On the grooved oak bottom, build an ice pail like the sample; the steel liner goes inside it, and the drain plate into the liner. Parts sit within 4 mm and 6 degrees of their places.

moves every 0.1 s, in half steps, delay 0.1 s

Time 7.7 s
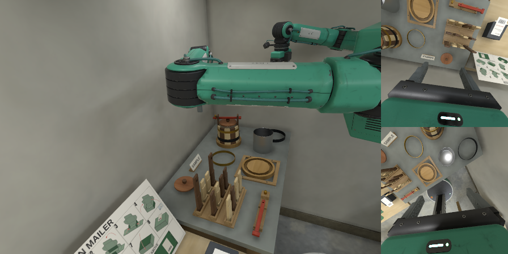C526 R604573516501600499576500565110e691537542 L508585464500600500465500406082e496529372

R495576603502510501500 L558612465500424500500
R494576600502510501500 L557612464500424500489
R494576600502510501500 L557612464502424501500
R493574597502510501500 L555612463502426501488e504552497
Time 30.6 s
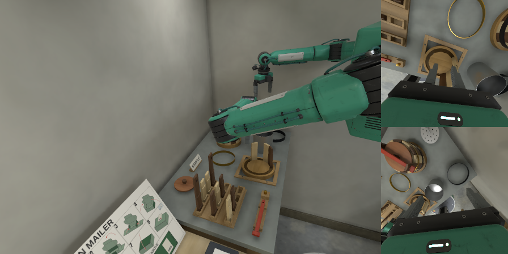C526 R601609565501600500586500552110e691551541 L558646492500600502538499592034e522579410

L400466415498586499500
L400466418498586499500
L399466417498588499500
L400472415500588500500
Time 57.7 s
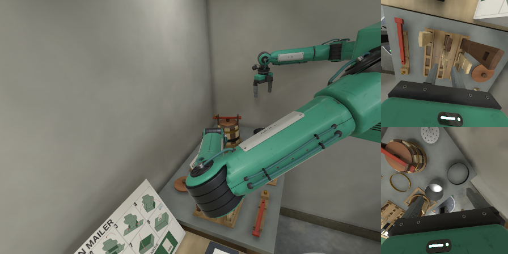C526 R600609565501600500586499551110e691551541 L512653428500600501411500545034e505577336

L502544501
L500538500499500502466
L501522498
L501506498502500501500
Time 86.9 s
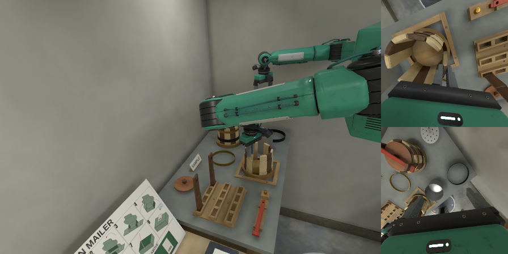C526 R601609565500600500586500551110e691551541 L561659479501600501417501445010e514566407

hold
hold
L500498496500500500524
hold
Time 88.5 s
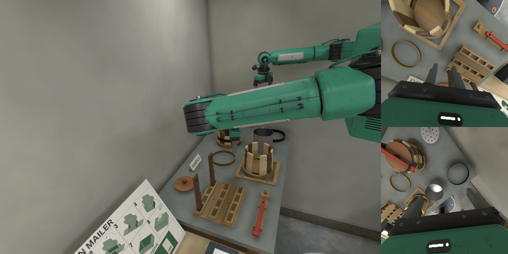C526 R601609565501600500586499551110e691551541 L537642470500600501497501400034e503559389

L425470471500414500500
L424470473500414500500
L426470473500416500500e488482462
L429470473500418500500e490484463
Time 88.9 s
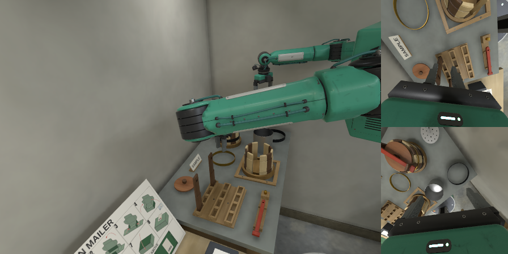C526 R601609565501600500586500551110e691551541 L520636465501600501559500419034e499556377

L438478475500428500500e493492470
L462500483500454500500e498504486
L482514491499478502500
L495512497499490502500
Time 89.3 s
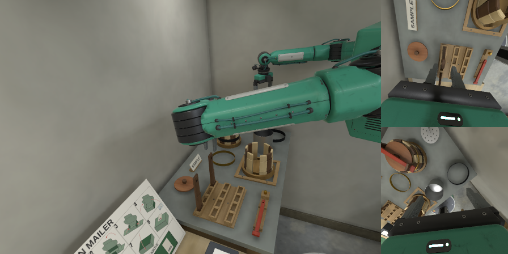C526 R600609565501600500586499551110e691551541 L509634460501600501588500453034e497554370

hold
hold
L502498496
hold
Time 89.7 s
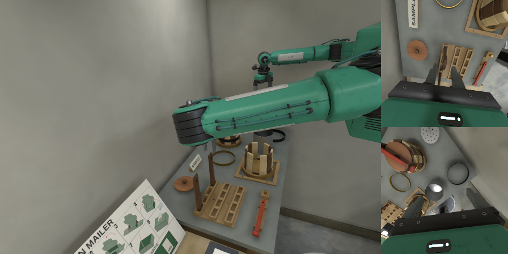C526 R601609565501600500586499552110e691551541 L509635461500600500590500456034e497555370

hold
L501520498
L502540496
L502546496
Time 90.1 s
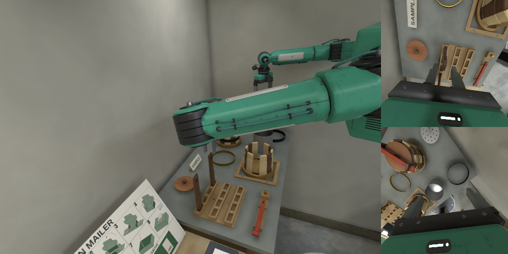C526 R601609565501600500586499551110e691551541 L509638460500600500590500456034e498556370

L501540498500502500466
L501522498
L502504496502500501500
hold
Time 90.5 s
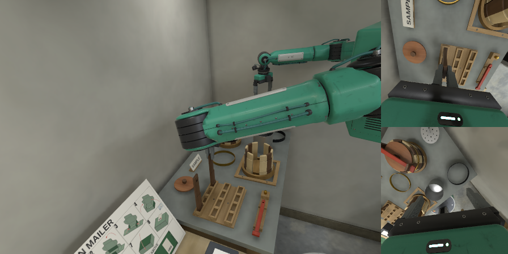C526 R600609565501600500586499552110e691551541 L509645461500600500589500455010e499560372

L502494496
L499470497
L504438502500498500500
L523406512500488500500
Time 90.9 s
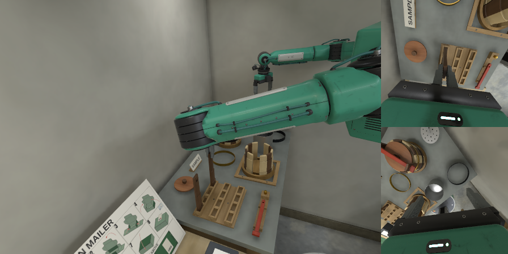C526 R600609565501600500586499551110e691551541 L508641460500600501589501455010e498559371

L546390524500474500500
L572400543500458500500
L594422557498444499500e513474576
L605432563498440499500
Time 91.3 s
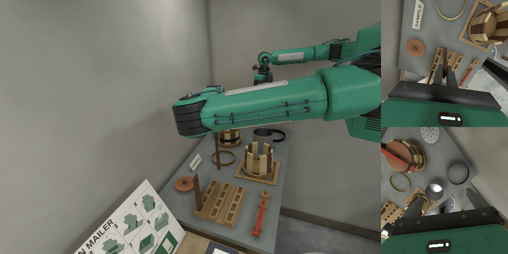C526 R601609565501600500586499551110e691551541 L521620467500600501598500479010e498551375

L604434564501438498500
L605440563503438499500
L610446563502436501500
L610466563500432500500
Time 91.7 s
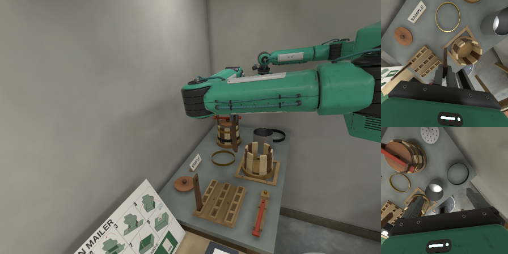C526 R601609565501600500586499551110e691551541 L544606482500600501597500526010e503547394

L614484567500430500500
L615498570501430498500
L615508570503430499500
L601526561502438501500
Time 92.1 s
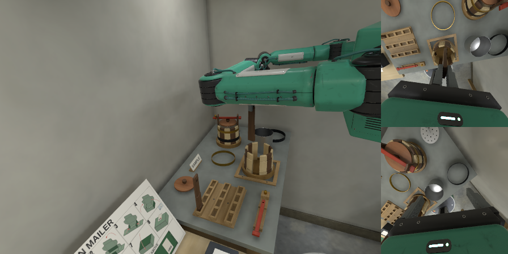C526 R601609565501600500586500551110e691551541 L569603498501600500570499571010e516547417

L585544548500448500500
L548568525501470498500
L513590505503490499500
L496600495
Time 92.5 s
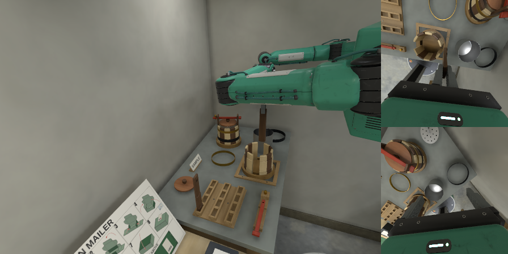C526 R601609565500600500586500551110e691551541 L585616507501600500545500589010e530554430

L496596495
L500580496
L502560496
L500532496
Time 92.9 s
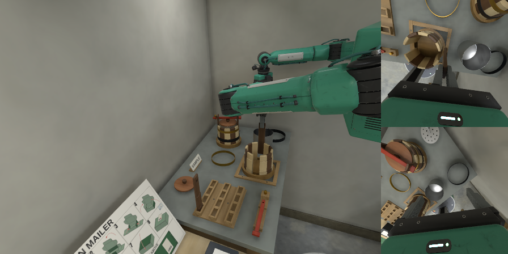C526 R600609565501600500586499552110e691551541 L584635507501600501545499589010e533564429

L498508495
hold
hold
L499498497
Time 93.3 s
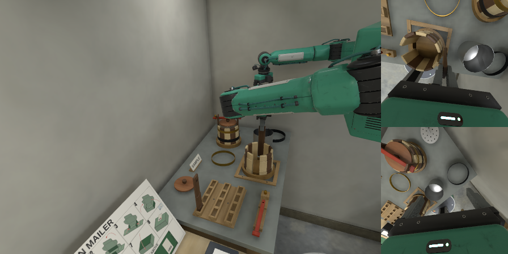C526 R601609565500600500586500551110e691551541 L584638507501600501545499589010e533567429

hold
L500498496
L497498485
L492500476497500501500
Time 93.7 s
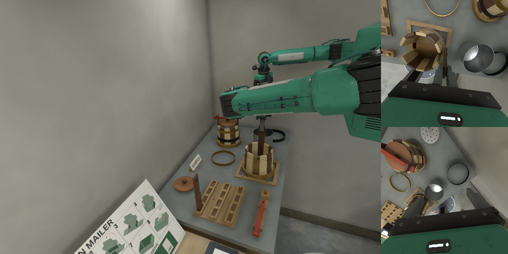C526 R601609565500600500586500552110e691551541 L584638507501600501545499589010e533567429

L490502475e488496492
L493504478
L496506487
L498512495
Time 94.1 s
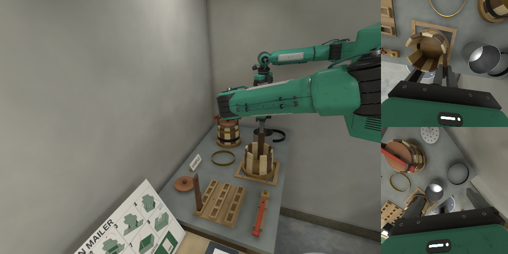C526 R601609565501600500586499552110e691551541 L582640502501600500545500589010e530566427

L501516498
L501518498
L500516496
L500512496
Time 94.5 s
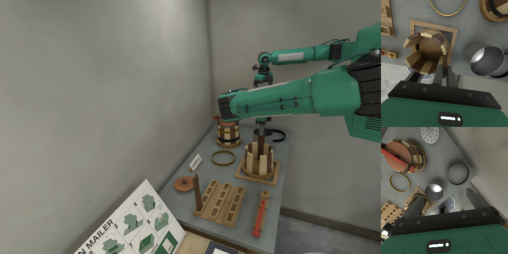C526 R601609565500600500586500551110e691551541 L583644503501600499545500589010e531568427

hold
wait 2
L499498497
hold
hold
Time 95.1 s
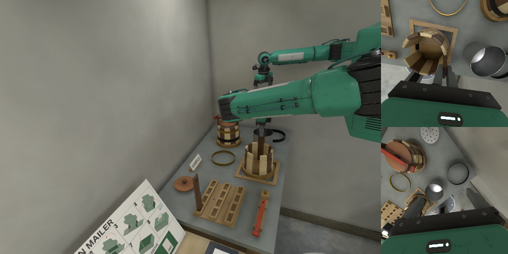C526 R601609565501600500586500551110e691551541 L583644503501600500545500589010e531569426

hold
L500498496500500500524
hold
hold
L501498498
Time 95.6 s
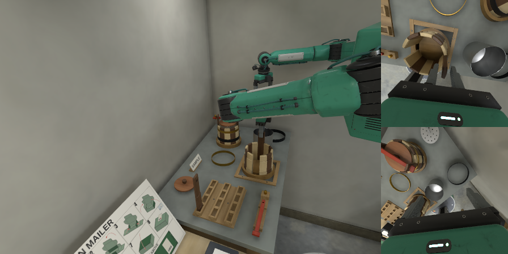C526 R601609565501600500586500552110e691551541 L583644502501600499545500589034e531569426

L501496498
L499476497502500501500
L496448494
L472432472500512500500
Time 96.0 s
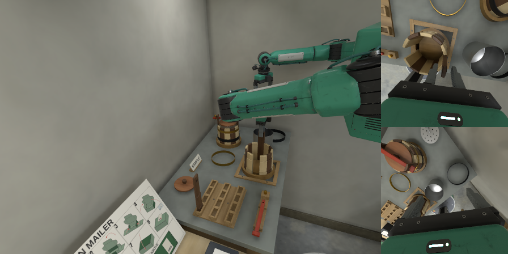C526 R601609565500600500586500551110e691551541 L583642503500600500545500589034e531568427

L442430446500528500500
L416452423501540498500
L402482410501548498500
L395498406500552500500
